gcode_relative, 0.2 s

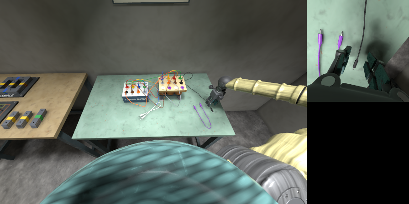R 526 -641 55, 0 0 -100, -6 -100 0, 47. Base. Head -16 53. Camera 121 -30 810, 58 -16 -80, -28 -96 -1

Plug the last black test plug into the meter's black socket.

G91 G1 X-0.8 Y-3.3 Z-12.3 A0.0 B0.0 C-2.0 S17.0
